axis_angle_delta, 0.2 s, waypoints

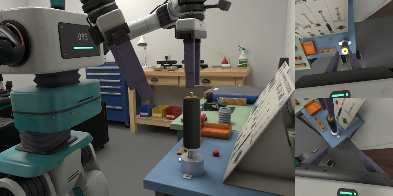R 379 -146 1079, 31 21 -93, 56 -83 0, 128. L 471 30 1067, 0 1 -100, -12 -99 -1, 39. Base. Camera 580 -641 1167, -34 92 -20, 94 33 -4

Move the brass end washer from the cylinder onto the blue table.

right position: 0.0 0.0 0.0; rotation: -0.34 0.57 -0.75 0.1
left position: -0.3 -0.5 -2.0; rotation: -0.99 0.16 0.01 1.0
base: 0.0 0.0 0.0
